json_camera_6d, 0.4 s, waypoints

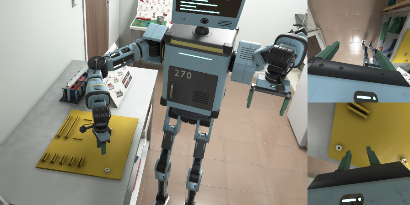R -257 227 1553, -8 84 54, -49 -50 71, 45. L 417 21 1185, -7 84 54, -94 -23 24, 110. Base. Camera 1130, 7 -84 -54
{"right": {"position": [-0.257, 0.227, 1.553], "rotation": [-0.866, 0.214, -0.451, -0.494, -0.503, 0.709], "gripper": 0.045}, "left": {"position": [0.417, 0.021, 1.185], "rotation": [-0.329, 0.487, -0.809, -0.942, -0.233, 0.242], "gripper": 0.110}, "base": [0.000, 0.000, 0.000]}

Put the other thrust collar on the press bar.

{"right": {"position": [-0.220, 0.295, 1.512], "rotation": [-0.756, 0.307, -0.578, -0.651, -0.453, 0.610], "gripper": 0.045}, "left": {"position": [0.417, 0.022, 1.185], "rotation": [-0.329, 0.487, -0.809, -0.942, -0.234, 0.242], "gripper": 0.110}, "base": [0.000, 0.000, 0.000]}
